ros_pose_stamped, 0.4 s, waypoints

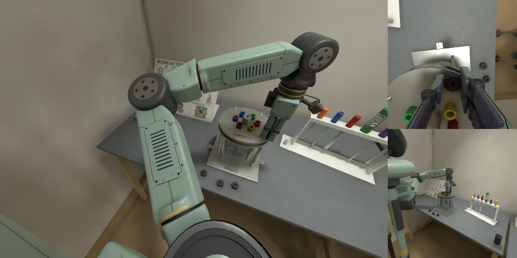R 639 -79 1005, 0 0 -100, -99 11 0, 24. Base. Head 22 45. Camera 232 30 1352, 66 26 -70, 37 -93 0
pose: {position: {x: 0.6394, y: -0.0789, z: 1.0053}, orientation: {x: -0.667, y: 0.745, z: 0.000, w: 0.001}}
gripper: {position: 0.0240}
base: {forward: 0.0000, left: 0.0000, turn_left: 0.000}
head: {pan: 0.378, tilt: 0.778}

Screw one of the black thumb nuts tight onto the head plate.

pose: {position: {x: 0.6386, y: -0.0783, z: 1.0056}, orientation: {x: -0.275, y: 0.961, z: -0.001, w: 0.001}}
gripper: {position: 0.0154}
base: {forward: -0.0001, left: -0.0001, turn_left: 0.000}
